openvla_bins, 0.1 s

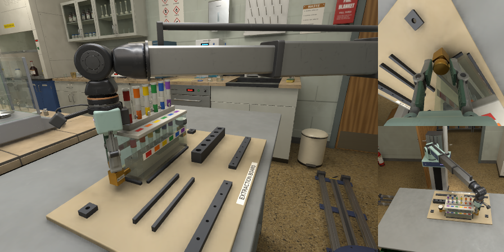R -179 85 489, 3 95 32, -48 -27 84, 33. Base. Camera 1193, -3 -95 -32

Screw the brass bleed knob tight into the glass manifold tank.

128 128 128 128 128 128 0 128 128 128
